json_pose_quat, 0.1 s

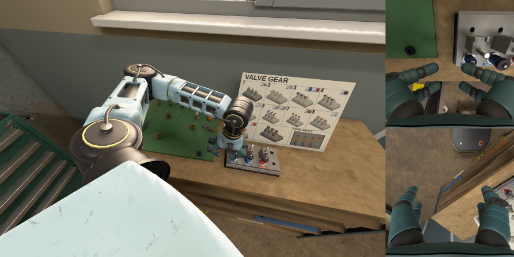R 376 -263 305, 0 0 -100, 0 100 0, 112, tips 19 -66 131, 19 66 131, -19 66 131, -19 -66 131. L 371 195 81, 1 0 -100, 64 -77 1, 33, tips 19 25 109, 19 -24 109, -19 -24 109, -19 24 109. Base. Head 51 50. Camera 101 60 566, 40 50 -77, 78 -63 0
{"right": {"position": [0.376, -0.263, 0.305], "rotation": [0.001, 0.000, -1.000, -0.001], "gripper": 0.112, "thumb": [0.019, -0.066, 0.131], "index": [0.019, 0.066, 0.131], "middle": [-0.019, 0.066, 0.131], "ring": [-0.019, -0.066, 0.131]}, "left": {"position": [0.371, 0.195, 0.081], "rotation": [0.004, 0.940, 0.342, 0.003], "gripper": 0.033, "thumb": [0.019, 0.025, 0.109], "index": [0.019, -0.024, 0.109], "middle": [-0.019, -0.024, 0.109], "ring": [-0.019, 0.024, 0.109]}, "base": [0.000, 0.000, 0.000], "head": [0.889, 0.875]}

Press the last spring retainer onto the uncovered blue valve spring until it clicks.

{"left": {"position": [0.324, 0.254, 0.043], "rotation": [-0.001, 0.941, 0.339, 0.001]}}
